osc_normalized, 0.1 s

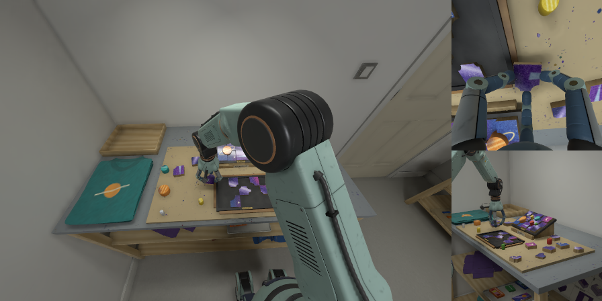R 451 256 62, 1 0 -100, 61 79 1, 43, tips 0 -31 146, 27 18 147, -22 13 145. Base. Camera 52 205 678, 68 -4 -74, -6 -100 0

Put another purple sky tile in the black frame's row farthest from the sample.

[-0.072, -0.143, 0.002, -0.003, 0.001, 0.017, 0.60, 0.000, 0.000, 0.000, 0.000, 0.000, 0.000, 0.000, 0.000, 0.000, 0.000, 0.000, 0.000]
